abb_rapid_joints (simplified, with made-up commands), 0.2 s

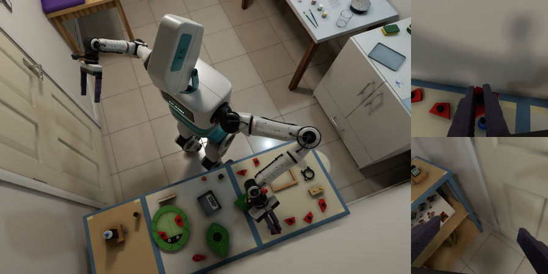R joints -27 54 68 125 -83 89 11, 368 -429 234, 68 34 -65, 12 -93 -36, 128. L joints 65 120 -90 132 34 -77 -69, 227 671 110, 12 75 -65, 99 -16 0, 13. Torso joints 383. Base. Camera 458 495 1339, -26 -28 -92, -67 74 -3
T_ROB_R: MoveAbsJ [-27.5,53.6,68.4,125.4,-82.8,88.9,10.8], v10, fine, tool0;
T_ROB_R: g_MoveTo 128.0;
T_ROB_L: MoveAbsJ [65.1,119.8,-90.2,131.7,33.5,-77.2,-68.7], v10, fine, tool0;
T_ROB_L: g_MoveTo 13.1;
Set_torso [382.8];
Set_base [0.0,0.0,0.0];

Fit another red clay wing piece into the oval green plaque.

T_ROB_L: MoveAbsJ [64.7,115.0,-86.9,132.0,33.2,-77.0,-72.4], v300, fine, tool0;
T_ROB_L: g_MoveTo 0.3;
